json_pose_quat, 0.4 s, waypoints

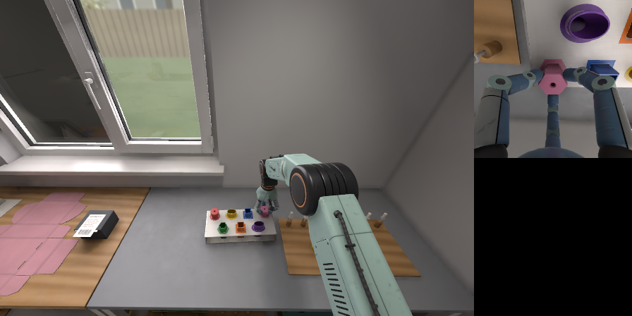R 617 100 99, 0 -1 -100, 42 91 -1, 35, tips 0 -25 146, 22 12 146, -23 13 146. Base. Camera 57 213 799, 81 3 -58, 4 -100 0
{"arm": {"position": [0.617, 0.100, 0.099], "rotation": [0.001, -0.216, -0.976, 0.004], "gripper": 0.035, "thumb": [0.000, -0.025, 0.146], "index": [0.022, 0.012, 0.146], "middle": [-0.023, 0.013, 0.146]}, "base": [0.000, 0.000, 0.000]}

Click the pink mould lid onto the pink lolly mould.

{"arm": {"position": [0.609, 0.088, 0.125], "gripper": 0.067, "thumb": [0.000, -0.041, 0.146], "index": [0.036, 0.021, 0.146], "middle": [-0.036, 0.020, 0.146]}}
